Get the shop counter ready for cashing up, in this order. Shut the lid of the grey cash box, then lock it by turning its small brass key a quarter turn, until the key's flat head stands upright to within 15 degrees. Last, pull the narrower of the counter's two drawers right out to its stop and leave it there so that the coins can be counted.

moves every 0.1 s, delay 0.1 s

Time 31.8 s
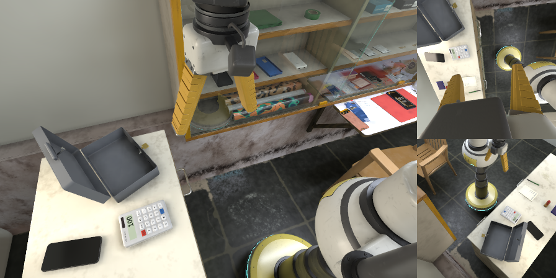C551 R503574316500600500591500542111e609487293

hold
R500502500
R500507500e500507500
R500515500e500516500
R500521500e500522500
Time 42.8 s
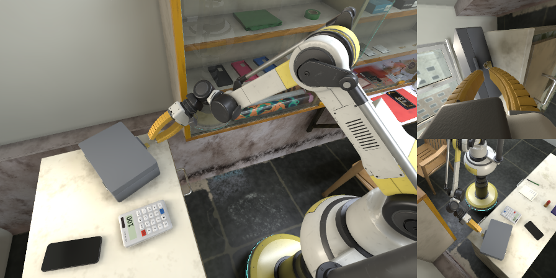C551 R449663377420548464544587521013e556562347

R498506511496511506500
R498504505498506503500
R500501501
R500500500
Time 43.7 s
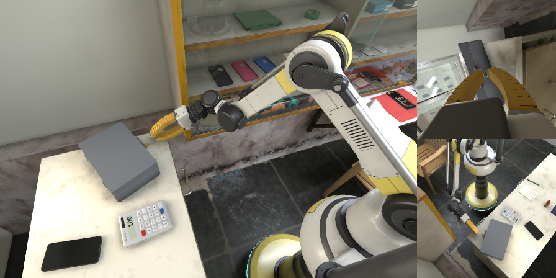C551 R448665379414543471540590513013e555565348

R492511494
R491511492
R489508491
R488505490
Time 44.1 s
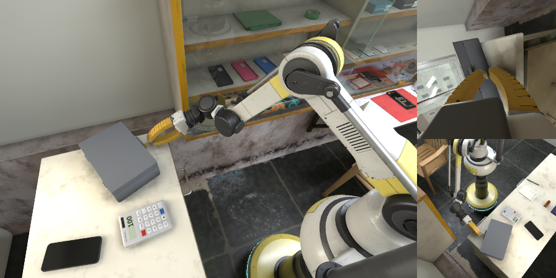C551 R444669376414543471540591513013e552568348

R489503490
R492501492
R495500495
R497500498500500501487
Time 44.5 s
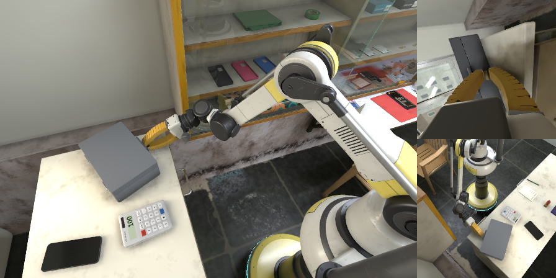C551 R441670373414543471540590513013e550569346

R499500499
R500500500500500500500
hold
hold
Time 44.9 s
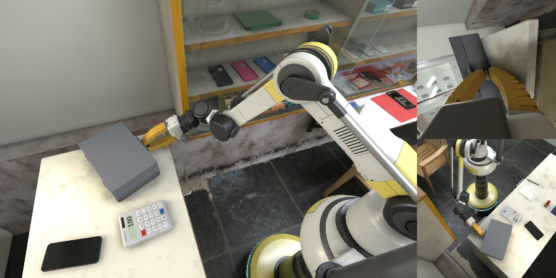C551 R440670373414542471540591514003e550569346

R500499500
R500499500499500499500
R500499500495500495500
R500500500489501491500
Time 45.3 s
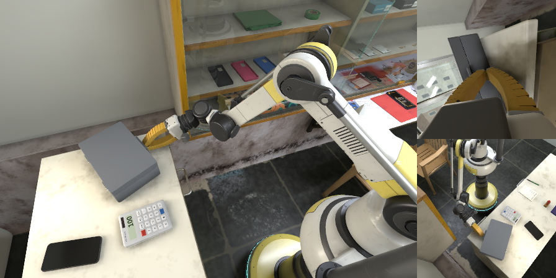C551 R440670373415543470542590511002e550570346

R500500499482502487500
R500500499477503485500
R500500499473504483500
R500500499471506483500
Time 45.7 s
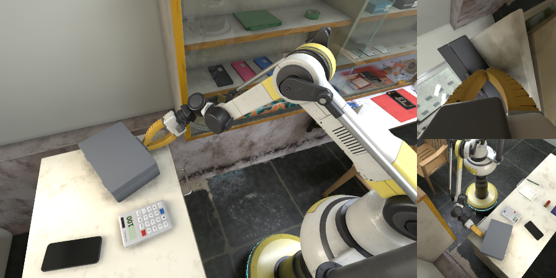C551 R440671372423548458560578482002e550572348

R501500499471508484500
R501500500472510484500
R501500500473511483500
R500500500474513483500
